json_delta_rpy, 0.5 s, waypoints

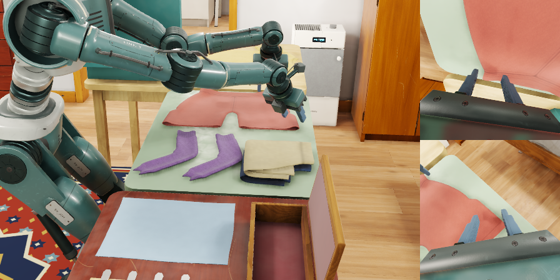R 661 73 775, 40 46 -79, 76 -65 1, 50. L 619 303 778, 3 31 -95, -99 11 0, 51. Base. Camera 360 -1423 1414, 3 90 -43, 100 -4 0

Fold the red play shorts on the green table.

{"right": {"position": {"x": 0.7, "y": -0.3, "z": -16.9}}, "left": {"position": {"x": 2.4, "y": 2.1, "z": -20.2}, "rotation": {"roll": -0.2, "pitch": 0.0, "yaw": 0.2}}}
